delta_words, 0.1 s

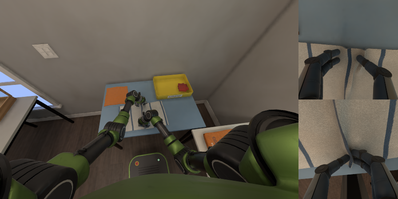R -47 900 309, 2 100 0, 99 -2 11, 4, tips 0 -4 142, 12 15 146, -12 18 145. L -86 888 531, -7 98 17, 99 5 12, 39, tips 0 29 146, 12 -28 147, -12 -27 147. Base. Head -8 56. Camera 1698, 0 83 56, 100 0 0

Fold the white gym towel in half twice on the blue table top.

R down 1 tipaway 0 close 4t500505498i500492498m500495498 L right 11 up 13 away 1 tipaway 1 open 4t500502500i500498500m500498500 B500500500
